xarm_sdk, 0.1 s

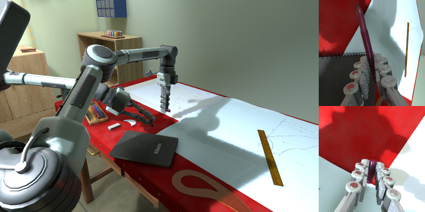R 705 -268 68, -5 3 -100, 97 -25 -6, 12. L 551 -241 83, 29 -76 -58, 23 -54 81, 9. Camera -100 -441 466, 88 22 -43, 24 -97 1
right.set_servo_cartesian([704.9, -267.7, 67.7, -176.7, -0.8, 75.3])
right.set_gripper_position(85)
left.set_servo_cartesian([551.4, -240.6, 83.2, 125.6, 1.1, 21.5])
left.set_gripper_position(67)

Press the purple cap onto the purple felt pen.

right.set_servo_cartesian([700.4, -247.1, 74.9, -171.6, -1.2, 59.9])
right.set_gripper_position(0)
left.set_servo_cartesian([551.3, -240.7, 83.3, 125.8, 1.0, 21.5])
left.set_gripper_position(0)
